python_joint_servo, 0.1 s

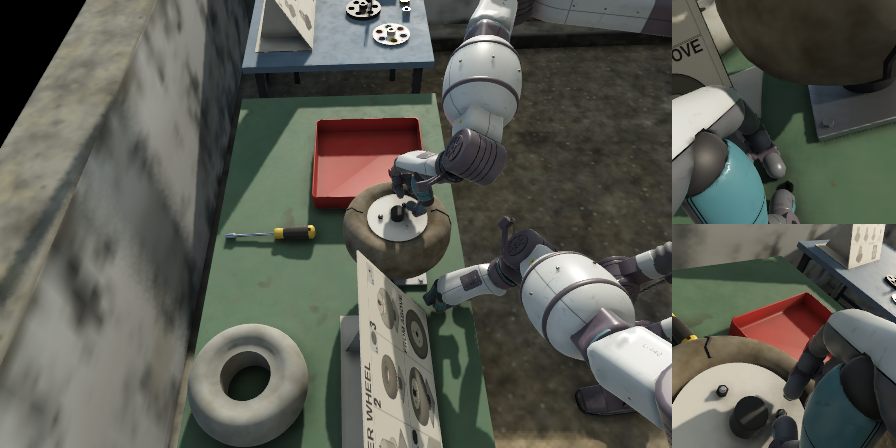R joints 118 23 -100 102 59 -106 143, 746 -25 182, 12 7 -99, 46 -89 0, 8, tips 24 38 133, 26 78 135, 9 54 93. L joints 117 43 -125 121 27 -67 122, 644 123 4, 4 -13 -99, -96 -27 0, 4, tips 24 -40 133, 26 -76 136, 9 -53 88. Torso joints 423. Base. Camera 840 686 1043, 5 -60 -80, -100 -3 -4
right.servo_j([2.057, 0.405, -1.737, 1.781, 1.029, -1.841, 2.494])
right.gripper.move(0.008)
right.move_thumb(0.024, 0.038, 0.133)
right.move_index(0.026, 0.078, 0.135)
right.move_middle(0.009, 0.054, 0.093)
left.servo_j([2.035, 0.743, -2.180, 2.104, 0.463, -1.163, 2.126])
left.gripper.move(0.004)
left.move_thumb(0.024, -0.040, 0.133)
left.move_index(0.026, -0.076, 0.136)
left.move_middle(0.009, -0.053, 0.088)
torso.move(0.423)
base.move(0.000, 0.000, 0.000)

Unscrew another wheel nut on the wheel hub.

right.servo_j([2.057, 0.405, -1.737, 1.782, 1.028, -1.842, 2.494])
left.servo_j([2.055, 0.754, -2.167, 2.124, 0.487, -1.174, 2.108])
left.gripper.move(0.005)
left.move_thumb(0.024, -0.039, 0.133)
left.move_index(0.026, -0.077, 0.136)
left.move_middle(0.009, -0.054, 0.092)
